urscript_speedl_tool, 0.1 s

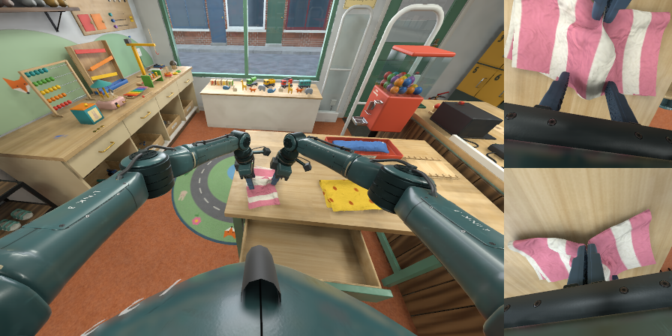R 93 530 470, -25 97 1, -7 -1 -100, 2. L 0 533 475, 20 98 -1, -7 0 -100, 54. Base. Head 2 44. Camera 1367, 0 69 72, 100 0 0

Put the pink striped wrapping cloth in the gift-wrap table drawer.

speedl(in_tool([0.000, 0.001, 0.010, 0.00, 0.00, 0.00]), a=5) # right
rq_move(252) # right
speedl(in_tool([-0.001, 0.002, 0.038, 0.00, 0.00, 0.00]), a=5) # left
rq_move(129) # left
set_base([0.000, 0.000, 0.00])
set_head([0.00, 0.00])
